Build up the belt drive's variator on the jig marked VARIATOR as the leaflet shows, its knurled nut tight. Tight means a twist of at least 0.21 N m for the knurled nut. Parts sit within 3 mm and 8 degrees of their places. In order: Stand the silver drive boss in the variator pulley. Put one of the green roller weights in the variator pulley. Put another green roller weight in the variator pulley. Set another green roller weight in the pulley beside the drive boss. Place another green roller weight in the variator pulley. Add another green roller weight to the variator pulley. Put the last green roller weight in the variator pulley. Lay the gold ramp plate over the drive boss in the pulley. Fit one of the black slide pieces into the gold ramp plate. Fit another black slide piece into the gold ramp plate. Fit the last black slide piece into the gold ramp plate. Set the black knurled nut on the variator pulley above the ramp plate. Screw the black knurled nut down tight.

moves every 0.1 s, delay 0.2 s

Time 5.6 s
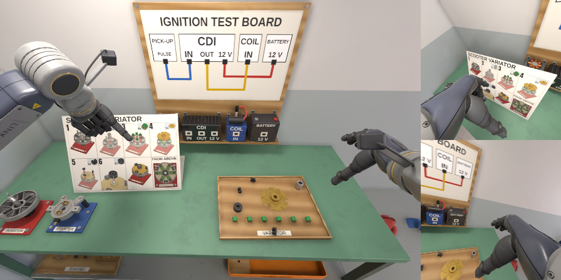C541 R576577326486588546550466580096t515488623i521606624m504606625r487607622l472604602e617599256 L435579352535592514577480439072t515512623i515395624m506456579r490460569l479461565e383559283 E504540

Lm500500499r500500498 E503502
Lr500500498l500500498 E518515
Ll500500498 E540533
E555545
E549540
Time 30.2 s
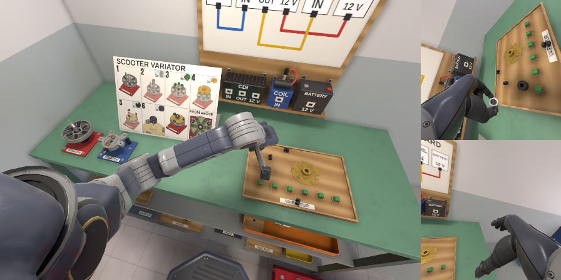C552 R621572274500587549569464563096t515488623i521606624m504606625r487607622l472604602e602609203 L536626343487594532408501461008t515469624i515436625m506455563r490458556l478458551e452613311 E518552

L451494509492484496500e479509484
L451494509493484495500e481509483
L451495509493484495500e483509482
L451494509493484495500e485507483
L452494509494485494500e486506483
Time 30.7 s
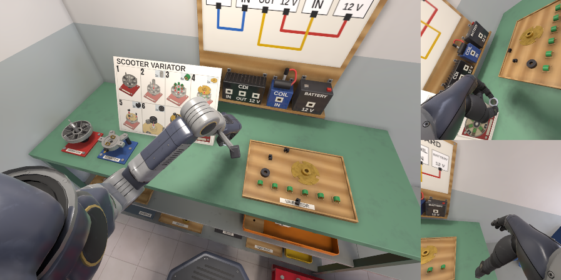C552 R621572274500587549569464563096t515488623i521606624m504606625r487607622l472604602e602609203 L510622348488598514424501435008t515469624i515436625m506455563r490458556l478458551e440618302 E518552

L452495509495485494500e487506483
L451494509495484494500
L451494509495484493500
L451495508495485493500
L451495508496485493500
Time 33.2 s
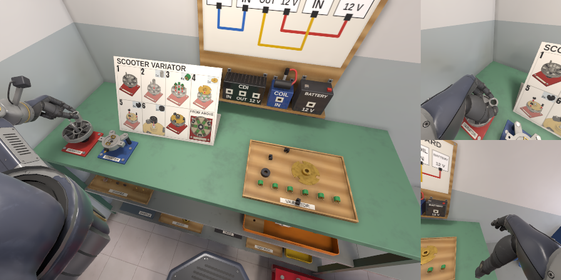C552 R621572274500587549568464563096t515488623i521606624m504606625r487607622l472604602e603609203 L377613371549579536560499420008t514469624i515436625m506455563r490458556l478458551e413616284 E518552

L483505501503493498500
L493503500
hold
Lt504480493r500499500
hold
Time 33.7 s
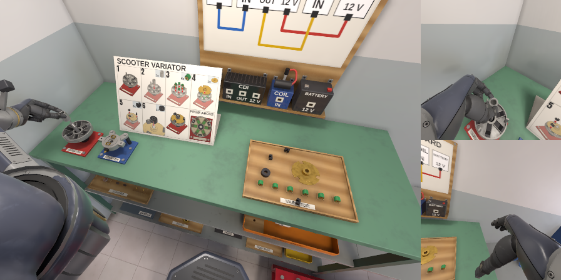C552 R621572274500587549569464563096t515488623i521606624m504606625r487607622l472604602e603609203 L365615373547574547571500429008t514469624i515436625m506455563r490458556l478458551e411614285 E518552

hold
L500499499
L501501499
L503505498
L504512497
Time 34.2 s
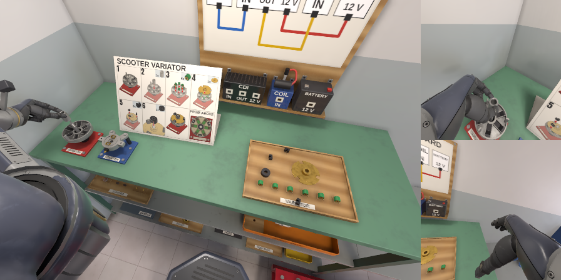C552 R621572274501587549569464563096t515488623i521606624m504606625r487607622l472604602e603609203 L365616373547575547571500429008t516469624i515436625m506455563r490457556l478458551e411614285 E518552

L502518497
L501522498500499499500t501480493e506507493
L501523499
L500523498
L500523499
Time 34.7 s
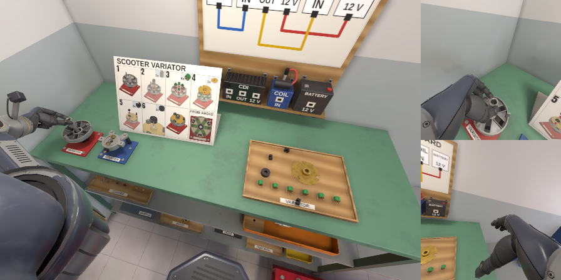C552 R621572274500587549568464563096t515488623i521606624m504606625r487607622l472604602e603609203 L367625372547574547571499430008t515469624i515436625m506455563r490457556l478458551e414617283 E518552

L500519499
L500513499
L500506499
hold
L500500498
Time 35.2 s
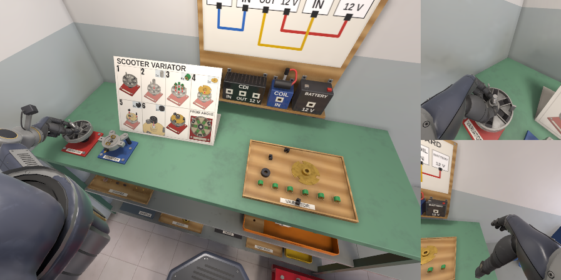C552 R621572274500587549568464563096t515488623i521606624m504606625r487607622l472604602e603609203 L367635372547574547571499430008t514469624i515436625m506455563r490457556l478458551e417620281 E518552

hold
L500499499
hold
hold
L501499499
hold
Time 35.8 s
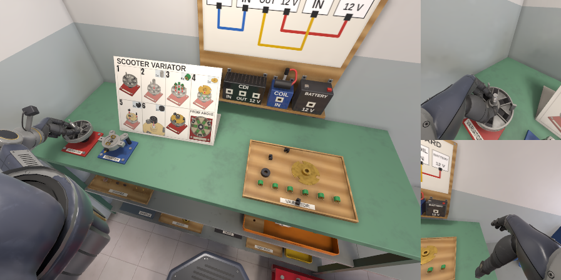C552 R621572274500587549569464563096t515488623i521606624m504606625r487607622l472604602e603609203 L367636372547574547571499430008t514469624i515436625m506455563r490457556l478458551e417620281 E518552

hold
hold
Lt502490497i502511497
L501500499t501500500i500501500
Lt500501500i500499500
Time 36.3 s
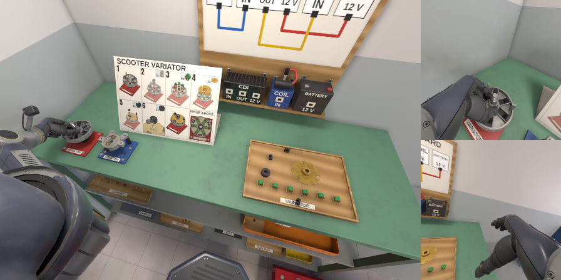C552 R621572274500587549569464563096t515488623i521606624m504606625r487607622l472604602e603609203 L367636372547574547571499430008t514469624i515436625m506455563r490457556l478458551e418620281 E518552

Lt500503500i500498500
Lt500504500i500497500
Lt500507500i500496499m500500502r500501502l500501501
Li500496499m500502506r500501504l501503503
Li500496500m500502507l500501504
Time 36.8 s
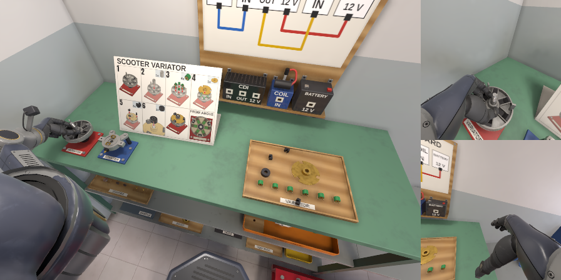C552 R621572274500587549569464563096t515488623i521606624m504606625r487607622l472604602e603609203 L367636372547574547571499430013t514472624i515433626m506455563r490457556l478458551e418620281 E518552

L499499499t501497500i500503500m500501509r500502508l501501508
L499494498i500503500
L500489498i500504500r500501505l501501504
L500480499t500497500m500500501r500500501
L503473499500501500500t501491498i501508498m500500498r500499498l500500498
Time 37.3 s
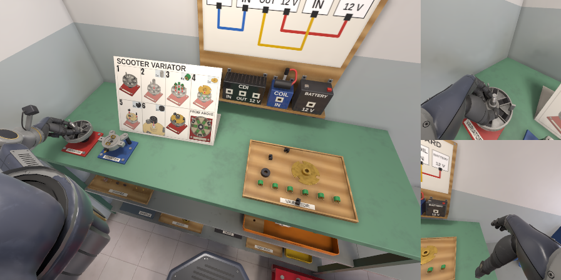C552 R621572274500587549569464563096t515488623i521606624m504606625r487607622l472604602e603609203 L367634372547574547571499430014t515473624i515432625m507457574r490460565l479461559e418620281 E518552

L518472498500504501500t500498500i500502500m499500500r500499500l500500499
L535474497500507501500t501493498i501508498m500500498r500500499l500500499
L546482497499508500500t500501500i500499500m500500501r500500501l500500501
L551490496499509500500t499504501i499497501e514510493
L553495495500509500500r500500501e516511490
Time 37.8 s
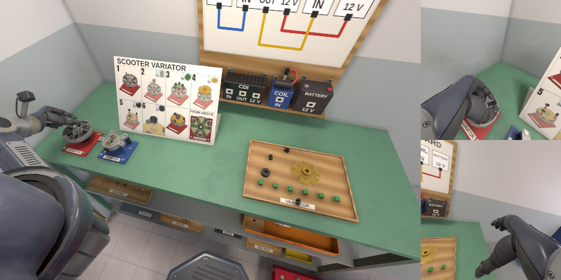C552 R621572274501587549569464563096t515488623i521606624m504606625r487607622l472604602e603609203 L378621372549575544566500425003t516466623i516439624m506457573r490460565l478461559e418620282 E518552

L553497495500509500500
L553499494499509501500
L552501493499509501500t500501500
L552501492500509500500
L551502491500509500500
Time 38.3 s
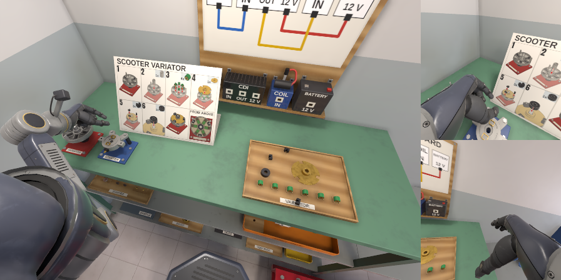C552 R621572274501587549569464563096t515488623i521606624m504606625r487607622l472604602e603609203 L407620369554577534553500415010t515471624i515435625m506457574r490460566l478461559e427626278 E518552

L552503490499509500500
L552503490499508501500
L551504489500508501500
L550504487500509500500
L550505486500509500500
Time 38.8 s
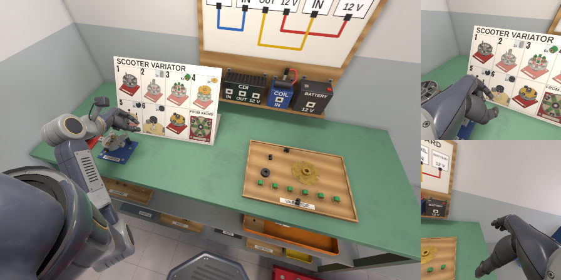C552 R621572274500587549569464563096t515488623i521606624m504606625r487607622l472604602e603609203 L437621364558578525539500408011t515472624i515435625m506457574r490460566l478461559e439631272 E518552

L550505486500509501500
L550505485499509501500
L549506484499508501500
L548507483500508501500
L548507481500508500500
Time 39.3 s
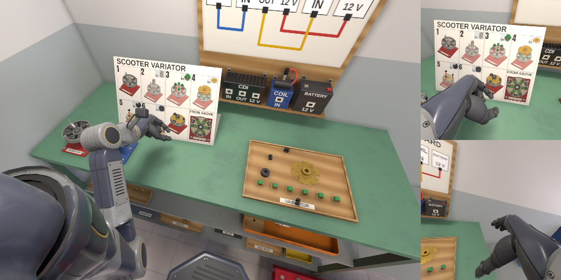C552 R621572274500587549569464563096t515488623i521606624m504606625r487607622l472604602e603609203 L465624356560579514523500403011t515472624i515435625m506457574r490460566l478461559e448633264 E518552

L548507481500508500500
L548507480500509501500
L548507479500509501500
L547508479500508501500
L546508478500508501500
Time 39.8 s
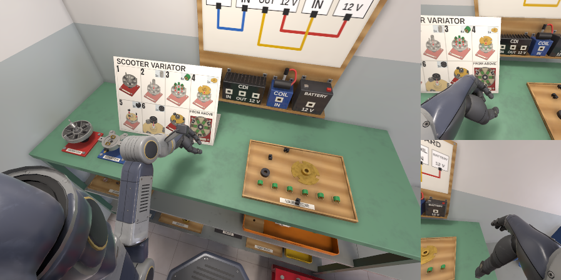C552 R621572274500587549569464563096t515488623i521606624m504606625r487607622l472604602e603609203 L493629345560580504507500400011t515472624i515435625m506457574r490460566l478461559e454633254 E518552

L546509478500508500500
L546510477500509500500
L545511477500509501500
L543511478500508501500
L539511480500507500500
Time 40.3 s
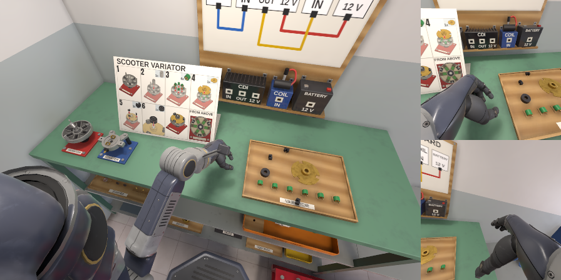C552 R621572274500587549569464563096t515488623i521606624m504606625r487607622l472604602e603609203 L519634333558581494491499400011t515472624i515435625m506457574r490460566l478461559e453633251 E518552

L529510485501505500500
L517508491501503500500
L507504496500502500500
hold
hold
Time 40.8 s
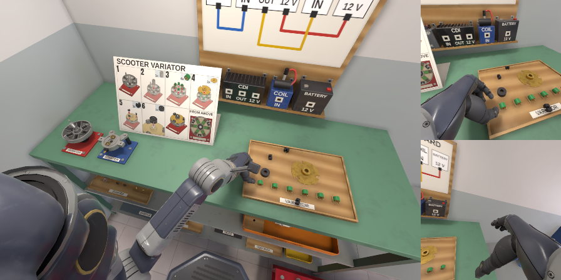C552 R621572274500587549569464563096t515488623i521606624m504606625r487607622l472604602e602609203 L536640324556582489481500402011t515472624i515435625m506457574r490460566l478461559e450633255 E518552

hold
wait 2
L498500499
L497500499
hold
hold
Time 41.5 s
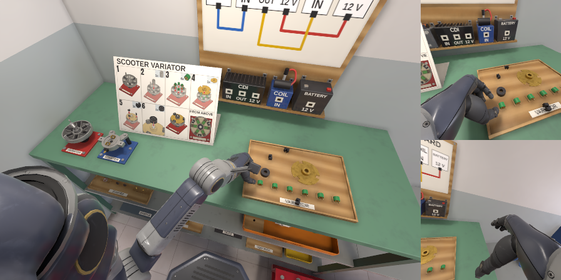C552 R621572274500587549569464563096t515488623i521606624m504606625r487607622l472604602e603609203 L536640324556582489481500402011t515472624i515435625m506457574r490460566l478461559e450633256 E518552

hold
L504505499
L509511499
L512515498
L511516497
L508512497
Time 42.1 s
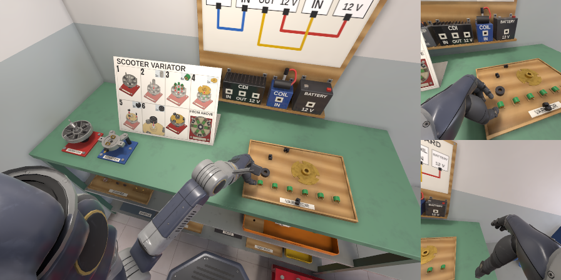C552 R621572274500587549569464563096t515488623i521606624m504606625r487607622l472604602e603609203 L538642324556582488481500402011t515472624i515435625m506457574r490460566l478461559e450633256 E518552

L504507498
L501503499
hold
hold
hold
